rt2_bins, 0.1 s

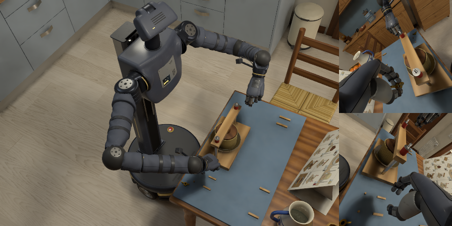R 480 -229 907, 0 -1 -100, 18 98 -1, 32, tips 15 24 124, 24 70 125, 6 70 125, -10 40 66, -21 39 59. L 489 148 1007, 1 0 -100, -26 97 0, 9, tips 16 -33 124, 23 -57 125, 6 -56 125, -10 -43 56, -22 -41 51. Base. Camera 842 -858 2295, -40 46 -79, 81 57 -8

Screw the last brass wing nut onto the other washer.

0 120 119 119 128 129 138 172 128 125 128 128 129 128 128 130 128 128 128 128 128 128 128 116 121 135 128 128 128 255 128 128 128 128 128 128 128 128 128 128 128 128 128 128 128 128 128 128
